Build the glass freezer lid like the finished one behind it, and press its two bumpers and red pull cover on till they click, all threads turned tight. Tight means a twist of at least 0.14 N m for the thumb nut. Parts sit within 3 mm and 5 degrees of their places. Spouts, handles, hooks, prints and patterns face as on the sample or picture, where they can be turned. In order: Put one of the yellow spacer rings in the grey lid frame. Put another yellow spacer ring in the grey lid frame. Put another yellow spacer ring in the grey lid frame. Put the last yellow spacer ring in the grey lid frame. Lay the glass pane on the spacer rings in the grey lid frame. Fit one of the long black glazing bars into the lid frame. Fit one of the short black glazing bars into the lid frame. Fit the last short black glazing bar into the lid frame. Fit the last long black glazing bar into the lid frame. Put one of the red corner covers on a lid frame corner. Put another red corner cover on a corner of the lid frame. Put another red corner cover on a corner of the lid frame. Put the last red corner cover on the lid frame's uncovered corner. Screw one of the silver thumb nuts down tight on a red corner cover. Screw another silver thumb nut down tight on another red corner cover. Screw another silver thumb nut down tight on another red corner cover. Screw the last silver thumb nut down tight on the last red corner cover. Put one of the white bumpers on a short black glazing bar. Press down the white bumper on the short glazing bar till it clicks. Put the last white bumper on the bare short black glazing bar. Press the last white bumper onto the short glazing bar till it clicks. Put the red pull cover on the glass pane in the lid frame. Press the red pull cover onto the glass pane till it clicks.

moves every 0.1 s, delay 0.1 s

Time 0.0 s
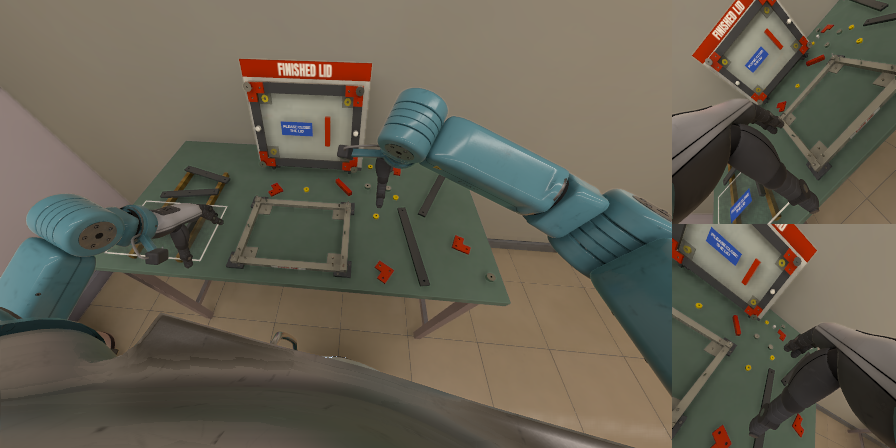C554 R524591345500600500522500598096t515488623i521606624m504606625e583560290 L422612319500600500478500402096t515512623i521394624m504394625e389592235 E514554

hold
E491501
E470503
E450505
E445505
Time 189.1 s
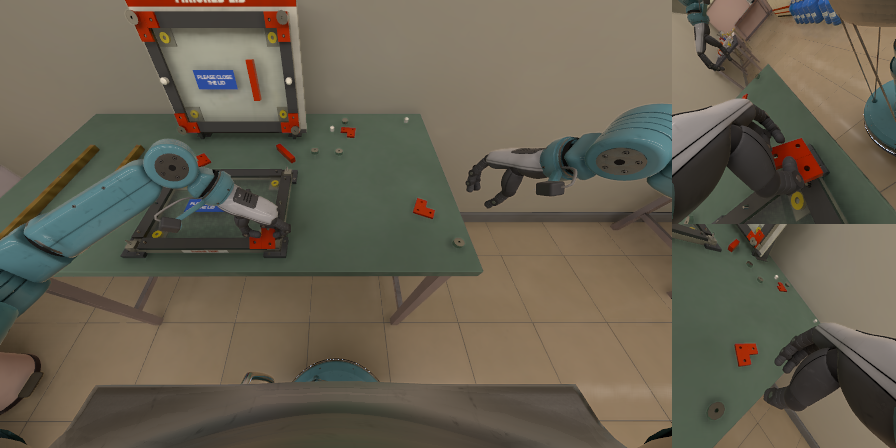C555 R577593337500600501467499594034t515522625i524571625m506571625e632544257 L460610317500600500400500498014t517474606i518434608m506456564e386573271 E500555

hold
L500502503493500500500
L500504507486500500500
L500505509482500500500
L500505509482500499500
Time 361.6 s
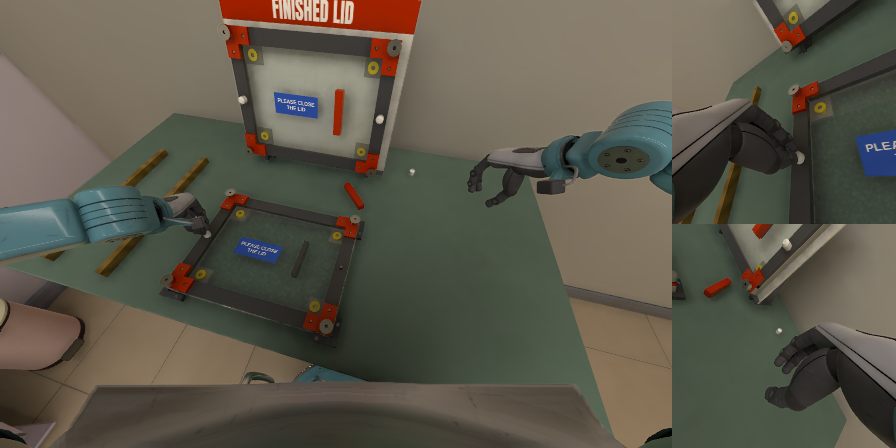C555 R578593336500600500468500595030t515524624i524570625m507569626e632542257 L418614324500600500528500404000t515458624i523447625m506448625e369547256 E500555

L500508500t501494498
L500510500t501493498i500503499m500504499
L501513499t501492498
L501515500i499503499
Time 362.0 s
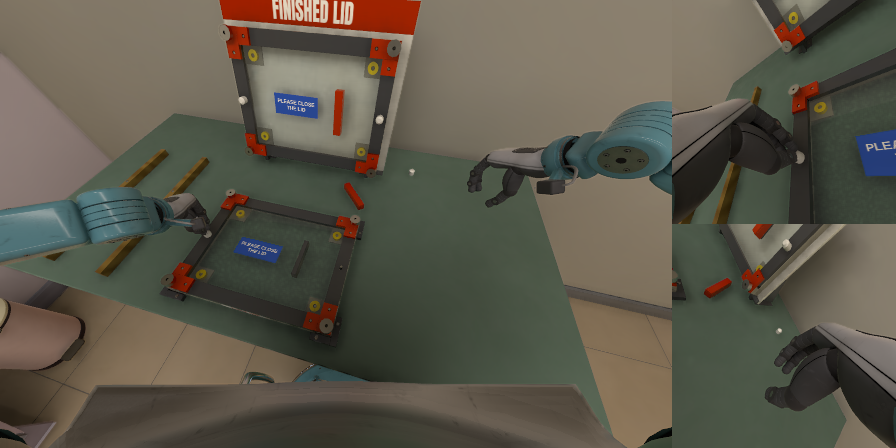C555 R578593336500600500468500595030t515524624i524570625m507569626e632542258 L418614325500600501528501404000t515458623i524448624m506449624e369547256 E500555

L501516499t500496499i499501500m500502500
L501517499
hold
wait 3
L501507499
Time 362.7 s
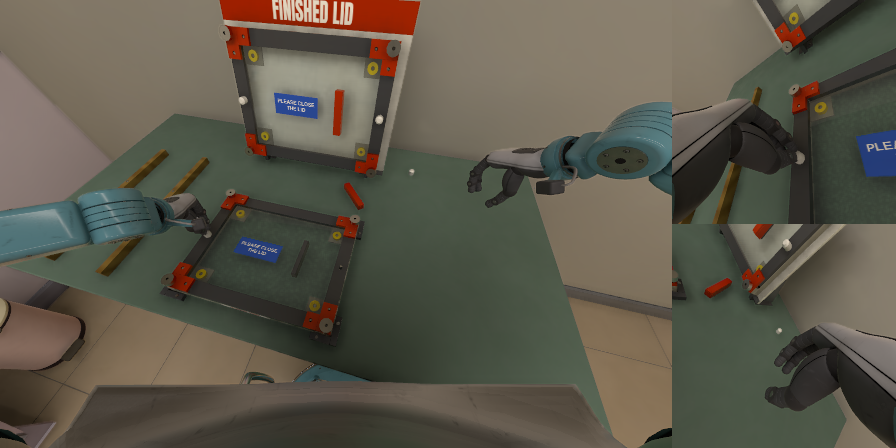C555 R578593337500600500468500595030t515524624i524570625m507569626e632542258 L418614325500600502528502404000t515458624i523448625m506449624e369547257 E500555

R499501504t501502500i500497500m500497499 L501498500498501500500
R496502512t501503500i500498500 L501489501499506500500
R492504520t501511498i499495499m500494498 L501481502500511500500t501494498i500503499m500503498
R487507531t500501500i500499500m499500500 L500479504500515500500t501493498m500504498
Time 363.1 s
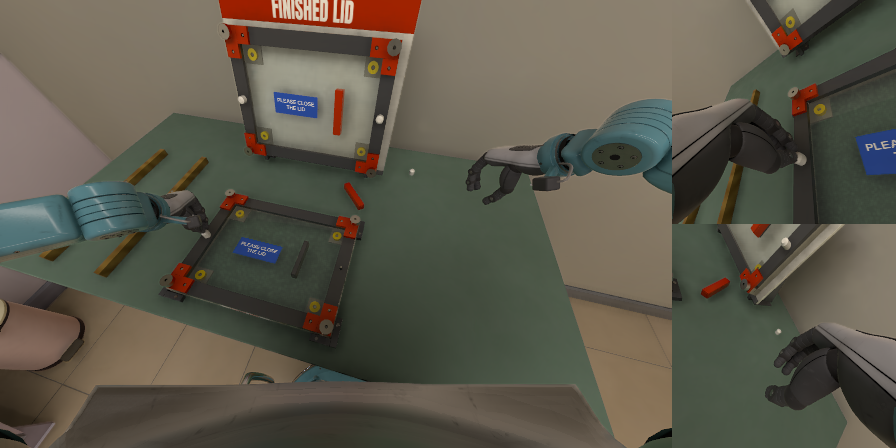C555 R576594341500600499468501595023t515528624i524567625m507566625e630543262 L418610324500600500520500402000t515458624i523448625m506449625e368546254 E500555

R485510539500501500500t500507498i500495499m500497499 L499480507500517499500t501492497i499504499
R483511543t500497501i501500500m500501501 L499481509499518499500t501491497m499504498
R483511544501501500500t500502500i500499500m500499500 L500482510499519500500t501490496i499505498m499505498
R483511545501501500500t500496501i500502501m500501501 L500483511500519500500t501489496
